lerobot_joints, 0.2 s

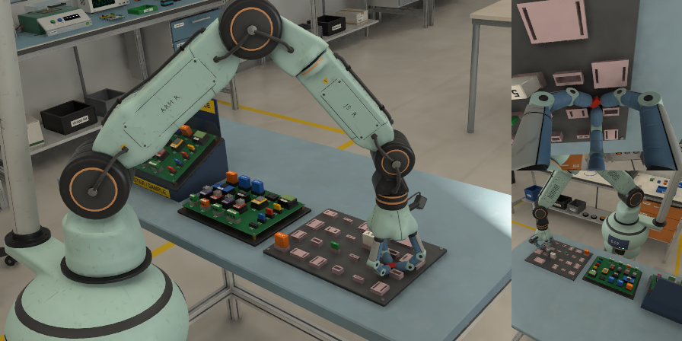R joints 41 40 98 8 36 78, 373 -349 1, 0 0 -100, -57 -82 0, 15, tips 0 -16 132, 13 7 132, -13 7 133. Torso joints 286. Base. Camera -528 -937 740, 62 66 -43, 69 -72 -9
{"j1.pos": 41.4, "j2.pos": 40.1, "j3.pos": 98.3, "j4.pos": 7.8, "j5.pos": 36.5, "j6.pos": 77.6, "grip.pos": 11, "thumb_x.pos": 0.0, "thumb_y.pos": -16.3, "thumb_z.pos": 131.6, "index_x.pos": 13.2, "index_y.pos": 7.2, "index_z.pos": 131.8, "middle_x.pos": -13.4, "middle_y.pos": 7.3, "middle_z.pos": 132.9, "t1.pos": 286.0, "forward.pos": 0.0, "left.pos": 0.0, "turn_left.pos": 0.0}

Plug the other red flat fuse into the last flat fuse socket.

{"j1.pos": 41.4, "j2.pos": 39.5, "j3.pos": 98.4, "j4.pos": 7.7, "j5.pos": 37.1, "j6.pos": 77.7, "grip.pos": 0, "thumb_x.pos": 0.0, "thumb_y.pos": -15.3, "thumb_z.pos": 130.6, "index_x.pos": 8.9, "index_y.pos": 5.2, "index_z.pos": 129.7, "middle_x.pos": -8.4, "middle_y.pos": 4.6, "middle_z.pos": 129.8, "t1.pos": 286.0, "forward.pos": 0.0, "left.pos": -0.1, "turn_left.pos": 0.0}
